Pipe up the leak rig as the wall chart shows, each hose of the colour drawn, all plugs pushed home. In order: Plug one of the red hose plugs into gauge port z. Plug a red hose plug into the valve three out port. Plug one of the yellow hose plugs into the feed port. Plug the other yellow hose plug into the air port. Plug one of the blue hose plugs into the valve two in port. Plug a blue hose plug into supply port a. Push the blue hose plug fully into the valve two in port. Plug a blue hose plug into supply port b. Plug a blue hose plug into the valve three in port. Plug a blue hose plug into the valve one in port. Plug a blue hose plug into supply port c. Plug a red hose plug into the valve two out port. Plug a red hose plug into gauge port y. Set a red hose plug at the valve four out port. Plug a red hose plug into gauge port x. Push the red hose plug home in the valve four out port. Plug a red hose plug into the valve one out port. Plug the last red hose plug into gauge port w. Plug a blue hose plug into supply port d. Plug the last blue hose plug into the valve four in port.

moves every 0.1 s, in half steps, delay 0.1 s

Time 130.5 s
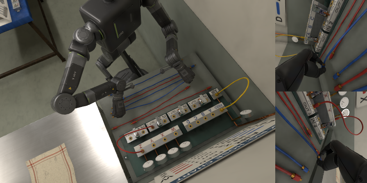C568 R452751308453585476545500411003t515534624i516558625m507545563r490543556l478541551e405673303 L571751367548585523458500591002t517464625i516440626m507455563r490457556l478458551e543729454

hold
R500498503
Lt500487496i502513496
hold
hold
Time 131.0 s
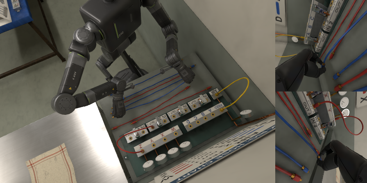C568 R452751308453585476545500411003t515534624i516558625m507545563r490543556l478541551e406673303 L571751367548585523458500591001t517463625i515440626m507455563r490457556l478458551e543729454

hold
hold
hold
hold
hold
Lt499488496i502514495
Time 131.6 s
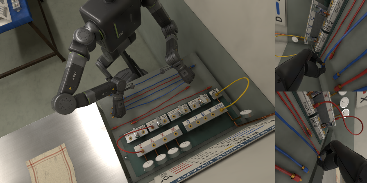C568 R452751308453585476545500411003t515534624i516558625m507545563r490543556l478541551e406673303 L571751367548585523458500591001t516463625i515440626m507455563r490457556l478458551e543729454

hold
hold
hold
hold
hold
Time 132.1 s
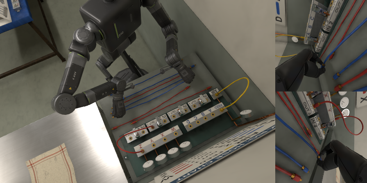C568 R452751308453585476545500411003t515534624i516558625m507545563r490543556l478541551e406673303 L571751367548585523458500591001t515464625i515440626m507455563r490457556l478458551e543729454

Rt502512496i501490497
hold
hold
hold
hold
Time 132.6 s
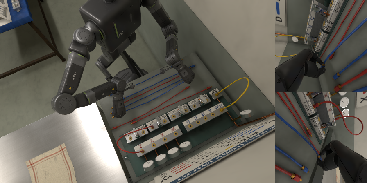C568 R452751308453585476545500411002t515535624i516559626m507545563r490543556l478541551e406673303 L571751367548585523458500591001t515464625i515440626m507455563r490457556l478458551e543729454

hold
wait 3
R511490501501502489500t502512496i502486495 L510490502490498506500t502485495i503515495
R523480502500504479500t502515495i503483494 L518482500479496513500t502482493i503518493
R532472504498504470500t502516494 L527476501472494516500i503519493
R536470506497504466500 L530476501469492519500t502482493
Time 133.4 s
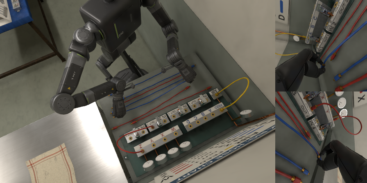C568 R455750308459588477543497410002t515535624i516559626m507545563r490543556l478541551e404673303 L573750366544588517457504590001t515463625i516440626m507455563r490457556l478458551e543729455

R537468503498504464500 L533474501467492520500
R539468503500504463500 L531472500466492522500
R543468500500504463500 L534472500466492522500
R547470502500504466500 L534472500469492522500
R555466500501506465500 L538470499470492523500
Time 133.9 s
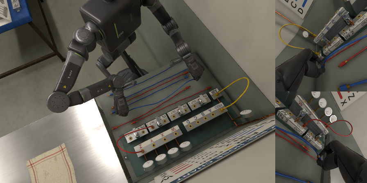C568 R466742308487597477536483408002t516536624i516559626m507545563r490543556l478541551e399671305 L580743365527596493448521583001t515463624i515440626m507455563r490457556l478458551e544729462

R565464499503506463500e518492493 L540470500470490523500
R574462497504506462500 L543470500471488525500
R580460497506508464500i503482493 L543470500474488525500
R584460496506508464500 L544466499474488528500
R590460497507508462500t502517494i503480492 L544464499474486528500
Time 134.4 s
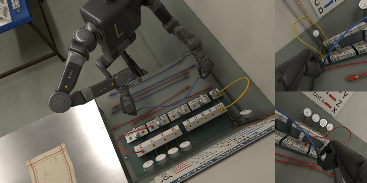C568 R484733307518596480524476406002t516536624i516559626m507545563r490543556l478541551e404670303 L589736363508595469435528571001t515463624i515440626m507455563r490457556l478458551e545729463

R591462495508510464500 L540468500477486528500
R594462493510510465500t502516494i503483493e557502490 L537468503477484528500
R597466493511510467500e562502492 L532470504479484528500
R600466490512510468500e568506497 L527472503482484528500
R602470489514512470500t503520493i504479492e570510498 L520474504484484527500
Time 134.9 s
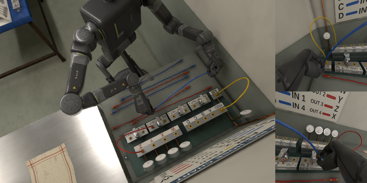C568 R513723306548587486507480402002t515535624i516559625m507545562r490543556l478541551e422672300 L600727362489585448419522554001t514463624i515440626m507455563r490457556l478458551e547727459

R603472488514512470500t503523491i505476490e569512501 L517478507485482529500
R606474491512512471500t503527489i504472487e576514506 L510478505488482526500
R605476494512512474500t504530486i504469484e583512510 L504480502490484522500
R608478500510510481500t505533484i507466482 L499482498493486519500
R607480505508510488500t506534482i507465480 L493484492493486517500
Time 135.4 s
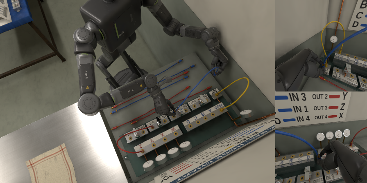C568 R539717303565575489494492401001t515536624i516558626m507545562r490543556l478541551e438674301 L603722362480575437409509540001t514463624i515440626m507455563r490457556l478458551e546727456

R610486511506508492500 L484484485496486511500
R611490515505508496500e606502541 L477488483501488507500e493500482
R608498512502506499500e606498549 L474490482503492503500e498498489
R608504510500506500500e604500556 L478492484503494500500e502496493
R605520502e596508565 L485496489e502498493
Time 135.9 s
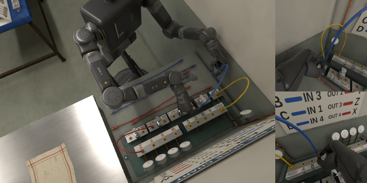C568 R568714305569571489486498401000t515537623i516558626m507545562r490543556l478541551e465676311 L599719358480571433404501530001t515463624i515440626m507455563r490457556l478458551e544727451

R601532495500502500500 L490496495501498502500e502498496
R577542492
R552540493
R529538494
R513534494
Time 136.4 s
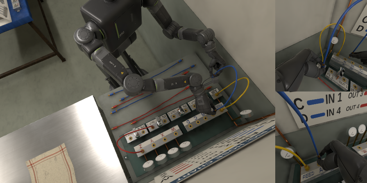C568 R593724304569572488484499401000t515537623i516558626m507545562r490543556l478541551e486680329 L597718357480572433404499528001t515463624i515440626m507455563r490457556l478458551e544727450

R505522496 L496498498
R500508497t505527488i505471485l500501499
R497502500t504519493i504478491m500500499r500501499
Rt503515495i502482493
Ri503483493
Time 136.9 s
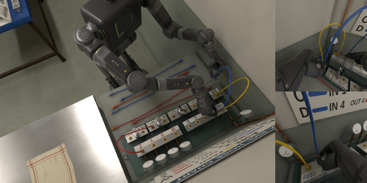C568 R594728304569572488484498401001t515536624i516558626m507545562r490543556l478542550e487682331 L597718357480572433404499528001t515463624i515440626m507455563r490457556l478458551e544727450

R497496500m500500501
hold
hold
R496496498 L496496501
R494496500 L494496500
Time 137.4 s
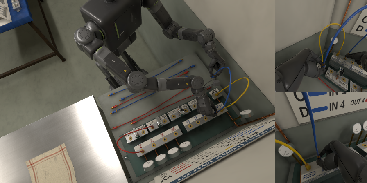C568 R594728304569572488484498401002t516535624i516558625m507545563r490544555l478542550e487682331 L597718357480572433404499528001t515463624i515440626m507455563r490457556l478458551e544727450

R494496500
hold
hold
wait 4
R496504501496500501500 Lt503482494
R494512502493500501500
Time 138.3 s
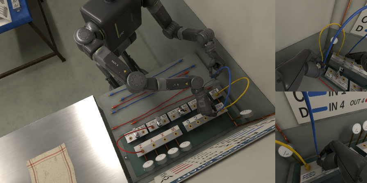C568 R594728304569572487484497401002t516535624i516558625m507545563r490544555l478542550e487682331 L597718356480572433404499528001t515463624i515440626m507455563r490457556l478458551e544727450

R494512502494500502500
R496506501
R497504500
R497506500
R496508501
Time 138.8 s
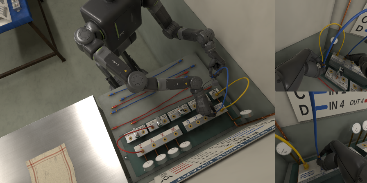C568 R593731304568572485484494401002t516535624i516558625m507545563r490544555l478542550e487683332 L597718356480572433404499528001t515463625i515440626m507455563r490457556l478458551e544727450

R497510503
R497510503
R498512501t501520492i504480492r500499501l500499501
Rt501524490i504476490
Rt501527488i504473487 L499498498
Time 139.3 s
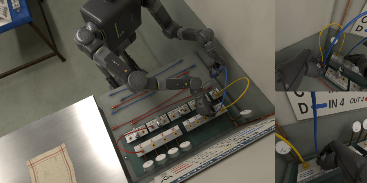C568 R593733304568572485484494401001t517536624i519558626m507545563r490543556l478542551e488685333 L597718357480572433404500528001t515463625i516440626m507455563r490457556l478458551e544727450

Rt502530486i503469484
Rt503532484i504466481
Rt504534483i506465480
Rt505534483
hold
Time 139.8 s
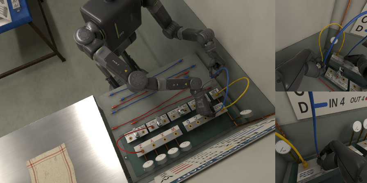C568 R594733304568572485484494401000t516537624i516558626m507545563r490543556l478541551e488685333 L597718356480572433404500528001t515463625i516440626m507455563r490457556l478458551e544727450

hold
R496510501504500499500
R496518501507500499500t505536480i508462477
R494526502
R495532504t504536480
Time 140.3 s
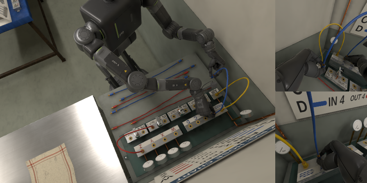C568 R593734304569571487484497401000t518537623i516559626m507545563r490543556l478541551e487686333 L596718357480572433404500528001t515463625i516440626m507455563r490457556l478458551e544727450

R495534507
R495536507
R497536505
R497532505
R498520501e504498505
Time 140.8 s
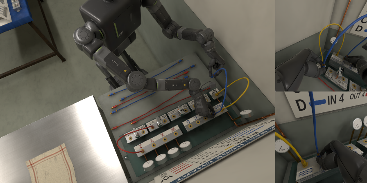C568 R593735304570571486484496401000t522540622i516561626m507545563r490543556l478541551e487687333 L596718357481572433404500528001t515463625i516440626m507455563r490457556l478458551e544727450

R500510497
R500508497
hold
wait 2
R499504498
R499500498
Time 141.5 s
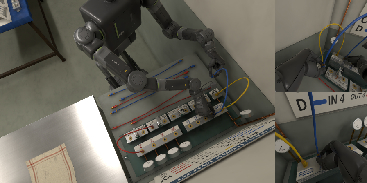C568 R593735304569571487484497401000t521540622i515561626m507545563r490543556l478541551e488685333 L597718357480572433404500528001t515463625i516440626m507455563r490457556l478458551e544727450

R498498501494500502500
R498500504486500502500
hold
R497500503496500501500
hold
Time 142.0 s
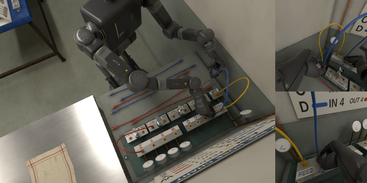C568 R593735304568571482484490402000t521540622i515561626m507545563r490543556l478541551e488685334 L597718356480572433404500528001t515463625i516440626m507455563r490457556l478458551e544727450

hold
hold
hold
hold
R498500501493500501500
R498502504489500502500
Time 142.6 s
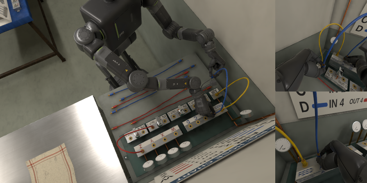C568 R593735304567572482485490402000t521540622i515561626m507545563r490543556l478541551e488685334 L597718356480572433404500528001t515463625i516440626m507455563r490457556l478458551e544727450

R497508505490500501500
R497516505
R497524505
R497532505
R498536507t499530483i509457475
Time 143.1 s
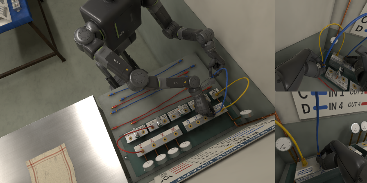C568 R593735305568570477484483403000t522542621i515562626m507545563r490543556l478541551e489687336 L596718357480572433404500528001t515463625i516440626m507455563r490457556l478458551e544727450

R498538507
R497536505
R498532504e499520511
R499520498e498514507
R499508496e501506502
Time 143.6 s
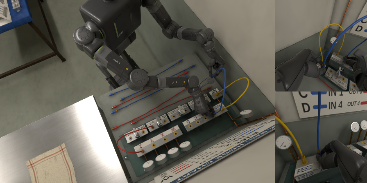C568 R593737306568569476484482403000t527547619i515565627m507545563r490543556l478541551e489689337 L596718357481572433404500528001t515463625i516440626m507455563r490457556l478458551e544727450

R500508494
hold
R497510497
hold
hold
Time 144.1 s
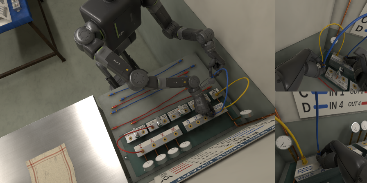C568 R593736305567570477485483403000t526546620i515565626m507545563r490543556l478541551e489689337 L597718357480572433404500528001t515463625i516440626m507455563r490457556l478458551e544727450

R497504497t497520489i507464484
R497498497t498507497i502487497
R497496497t500499500i500501500
R497496497503500500500i500502500
R493488495510500499500t500500499i500502500
R491476492519502497500t500499500i500502500
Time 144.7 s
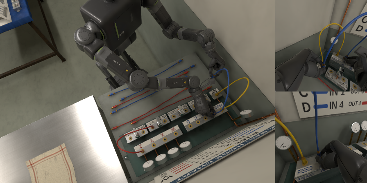C568 R593736305567571478485485402000t526543621i515567627m507545563r490543556l478541551e488688335 L597718356480572433404499528001t515463625i516440626m507455563r490457556l478458551e544727450

R487468490520502496500t500498500i500503500
R485468489520500496500t500499499
R488478492i500501500
hold
R498496501503500500500t500502499
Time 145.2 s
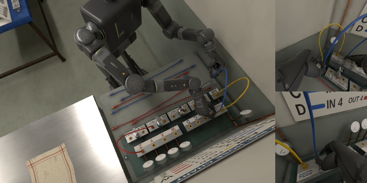C568 R591730304569572488484499401004t526539621i515570627m507545563r490543556l478541551e484686329 L597718356480572433404500528001t515463625i516440626m507455563r490457556l478458551e544727450

hold
hold
hold
hold
R496498498
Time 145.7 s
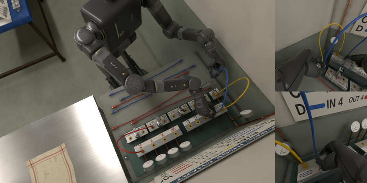C568 R591730304569572489484500401002t526540620i515569627m507545563r490543556l478541551e484685329 L597718356480572433404499528001t515463625i516440626m507455563r490457556l478458551e544727450

R496500498t500502500
hold
Rt500502499
Rt500502499
Rt500503499
Rt496491502i500503499m500499505r500499504l500500502
